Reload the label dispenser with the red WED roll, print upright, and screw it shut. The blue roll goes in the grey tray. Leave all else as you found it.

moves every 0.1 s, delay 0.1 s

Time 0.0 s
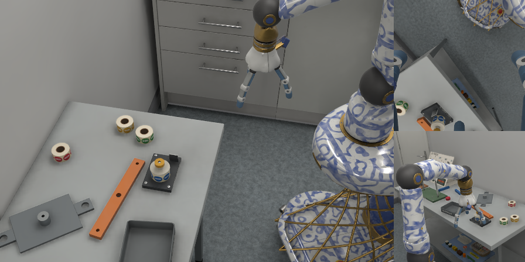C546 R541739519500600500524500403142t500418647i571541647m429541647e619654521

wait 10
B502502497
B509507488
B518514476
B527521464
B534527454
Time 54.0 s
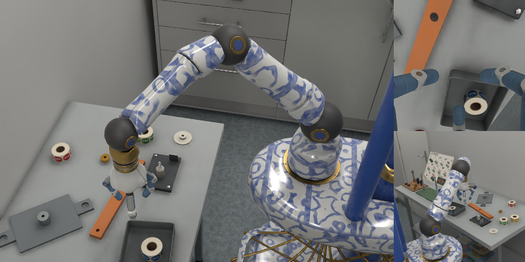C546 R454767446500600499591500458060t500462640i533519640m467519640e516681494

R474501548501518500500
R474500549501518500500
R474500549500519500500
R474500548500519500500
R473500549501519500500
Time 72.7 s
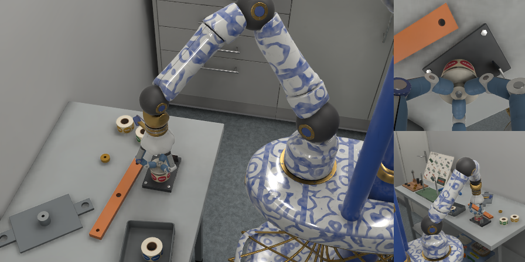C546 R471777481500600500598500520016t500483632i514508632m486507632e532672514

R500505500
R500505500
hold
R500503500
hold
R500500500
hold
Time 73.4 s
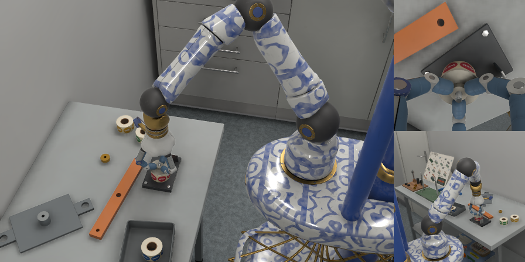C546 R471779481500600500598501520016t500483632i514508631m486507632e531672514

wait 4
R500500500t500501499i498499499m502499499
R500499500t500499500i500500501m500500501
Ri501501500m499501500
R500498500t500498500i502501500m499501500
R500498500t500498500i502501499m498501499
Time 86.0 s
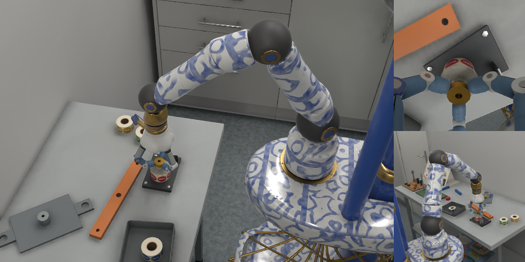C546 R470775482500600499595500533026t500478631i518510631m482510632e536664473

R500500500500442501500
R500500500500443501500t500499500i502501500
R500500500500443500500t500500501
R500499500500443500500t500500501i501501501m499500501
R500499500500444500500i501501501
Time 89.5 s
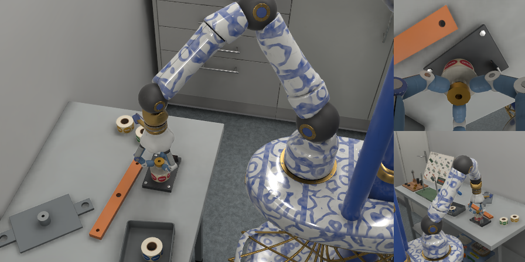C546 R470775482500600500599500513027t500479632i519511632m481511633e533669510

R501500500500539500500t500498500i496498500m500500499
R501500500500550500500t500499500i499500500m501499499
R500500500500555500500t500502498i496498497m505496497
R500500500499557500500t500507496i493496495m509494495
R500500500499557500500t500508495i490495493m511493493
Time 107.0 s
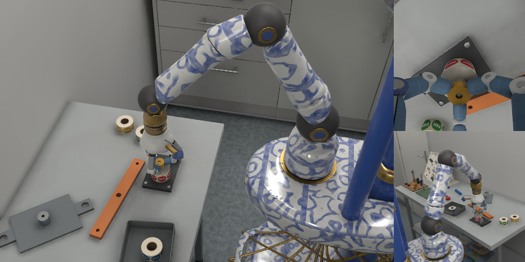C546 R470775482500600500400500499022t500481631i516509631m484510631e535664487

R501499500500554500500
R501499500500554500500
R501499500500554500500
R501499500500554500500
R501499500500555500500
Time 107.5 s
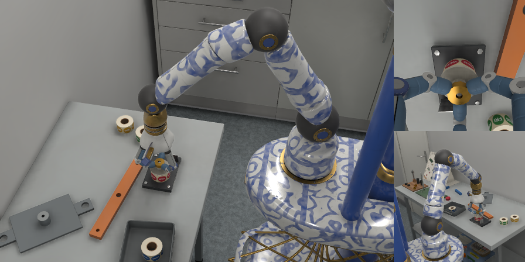C546 R470775482500600500437500578022t500481631i516509631m484510631e535664482

R501499500500555500500
R501499500500554500500
R501499500500554500500
R501499500500554499500
R501499500500554499500
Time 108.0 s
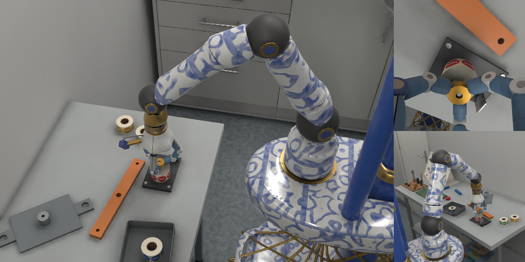C546 R470775482500600499532501595022t500481631i516509631m484510631e535664477

R500499500501554500500
R500499500501554500500t500512492i483492489m517490488
R501499500500552500500
R501499500500539500500
R501499500500526500500
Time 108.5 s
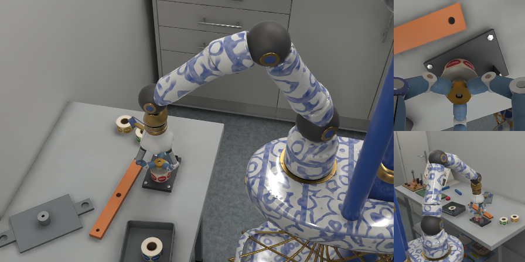C546 R470775482500600500597500523022t500481631i516509631m484510632e535665471

R500499500500519499500
R500500500500517499500
R500499500500510500500
R501499500
hold
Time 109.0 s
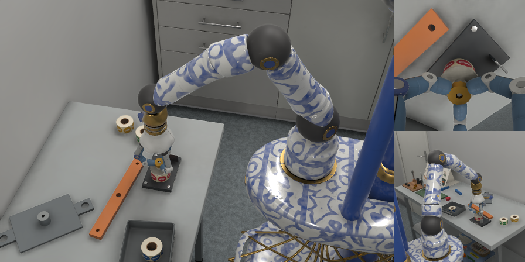C546 R470775482500600499600500499022t500481631i516509631m484510632e535665469

R501499500500500500500
Rt500509494i487494492m513492491
R500499500500499500500t500503498i495498497m505497497
R500499500500496500500t500499500i500500501m500500501
R500500500500487500500t500499500i501500500m499501500
R500500500500476500500t500498500i501501500
R500500500500463501500i502501499m499501499
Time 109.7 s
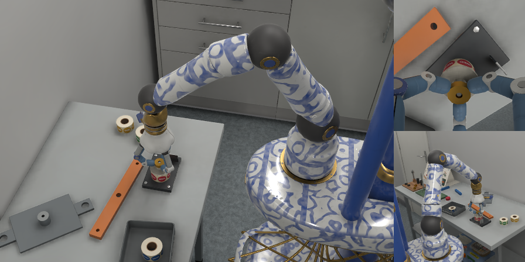C546 R470775482500600499600500508025t500479632i517510632m482511633e535665470

R500500500500452501500t500497499i503501499m498502499
R500500501500447500500t500498500
R500500500500446500500
R500499500500446501500i501501501m498501501
R500499500500447501500t500499501i501501501
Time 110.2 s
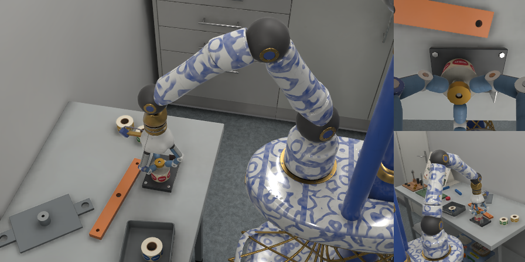C546 R470775482500600500551500586031t500476631i520511631m480513631e535664476

R500499500500447500500m499500501
R500500500500446500500
R500500500500446500500
R500500501500447500500m499500500
R500500500500447500500
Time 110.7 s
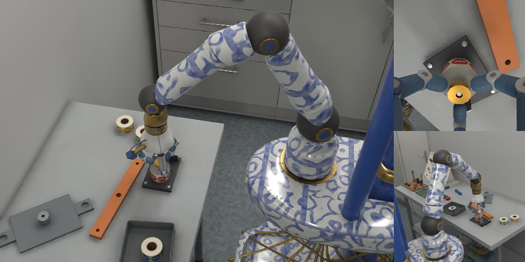C546 R470775482500600500465500594033t500475632i521512632m479513633e535664480

R501500500499450500500
R501499500499468500500
R500499501500488500500
hold
hold
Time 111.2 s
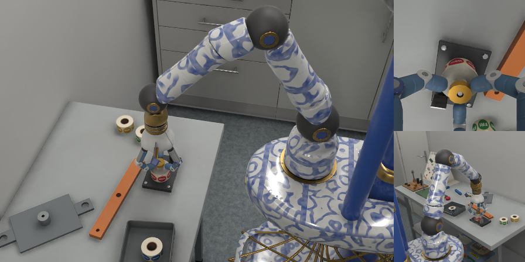C546 R470775482500600500414500551034t500475632i521512632m478513633e535663484

R499501499500502500500t500503500i498499500m502498500
R499501499500504500500t500505500i496498500m504497500
R499501499500513500500
R500500500500523500500t500504500i496498500m504498500
R500500500500529500500t500498500i496498501m504498500
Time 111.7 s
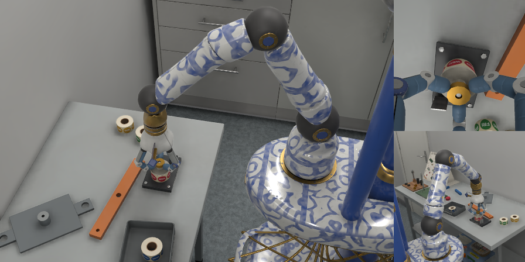C546 R470776482500600500419500559027t500479632i518510632m481511633e535664483

R500500500500531500500t500499500i499500500m501499499
R500500500500532500500t500505497i493496495m507495495
R501500500500531500500t500511493i486493489m514491489
R501500500500529500500t500510494
R501499500500528500500t500508495i488494492m513492491
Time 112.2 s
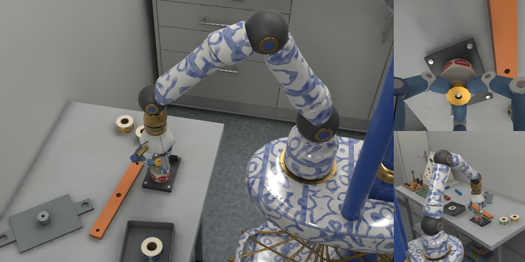C546 R470776482500600500463500593023t500480632i516508631m483511632e535664480

R500499500500527500500t500509495i486493491m514491490
R500499500500527500500t500510494i485493490m514490489
R500498500500527500500t500511493i483492488m516489488
R500499500500527500500
R500499500500527500500t500512493m516488487
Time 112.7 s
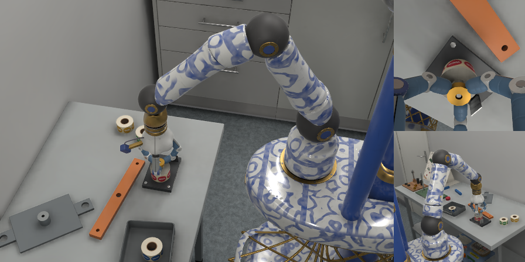C546 R470776482500600500518500598022t500481631i516508631m485511631e535664477

R500498500500527500500i482493488
R500498500500527500500
R500499500500527500500
R500499500500527500500
R500498500500526499500
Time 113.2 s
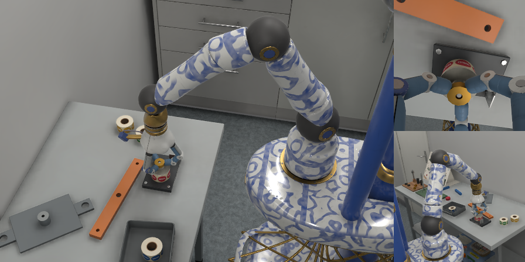C546 R470776482500600500558501581022t500481631i517507631m486512631e535664475

R500500500500497500500i481496488m513485488
hold
Ri480498488m512483488
hold
R500499500500500500500
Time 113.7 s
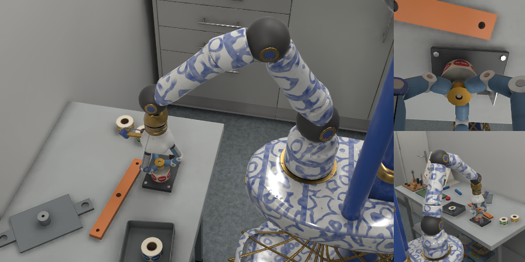C546 R470776482499600499564501577021t500481631i517507631m486512631e535664474

Rt500510494i485495491m512489490
Rt500504498i493499497m505495497
Rt500499500i500500501m501500500
R500498500t500499500i500501500m499500500
R500498500t500498500i501501500m499500500
R500498500t500498499i501501499m498500499
R500496500t500495500i504503499m495501499
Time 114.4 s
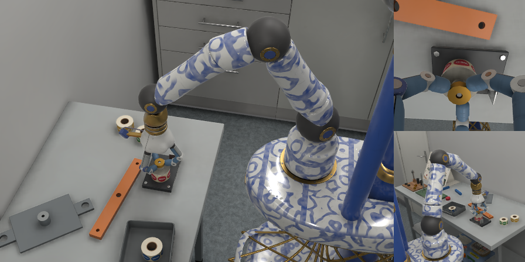C546 R470775482500600499564501577027t500478632i520507632m484514632e535664475

R500488500t500490501i509508500m488503500
R500478500t500488505i513510507m485505507
R498467501t500484513i514511514m484507514
R495458502t500487513m489505512
R492454502i508506508m492504508
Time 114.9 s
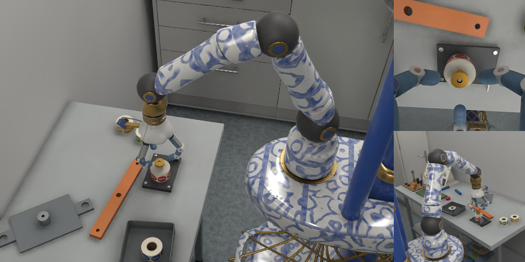C546 R469764482499600499564501577062t500462641i534519641m466520642e540662476

R490456502501500499500
R491466501
R494478501
R497489500t500498500
R499496500
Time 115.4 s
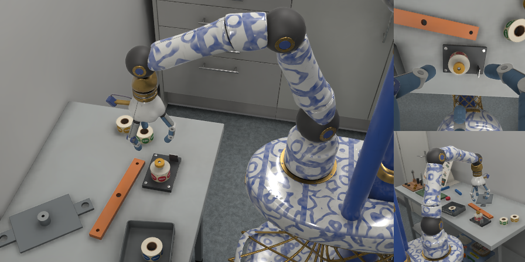C546 R465746483500600500564500577074t500456647i540523646m461523647e543660477

hold
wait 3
R500501500
hold
hold
hold
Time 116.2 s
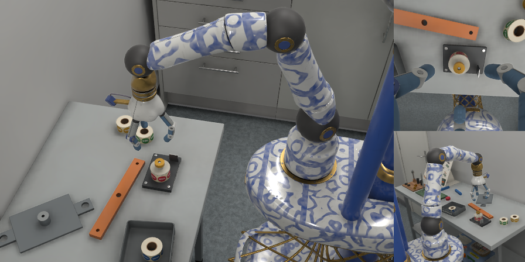C546 R465746483500600500564500577075t500455647i540523646m461523647e543660477

hold
hold
hold
hold
hold
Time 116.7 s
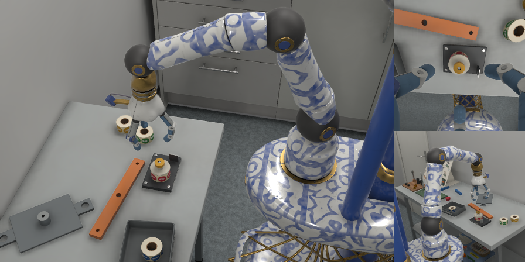C546 R465746483500600500564500577075t500455647i540523646m461523647e543660477

hold
hold
hold
hold
hold
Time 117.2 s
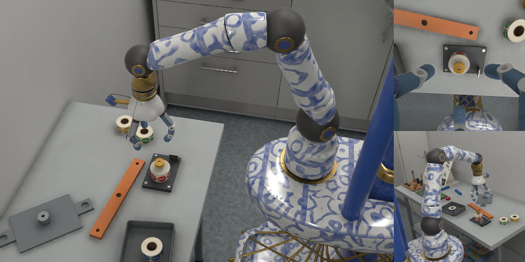C546 R465746483500600500564500577075t500455647i540523646m461523647e543660477

done
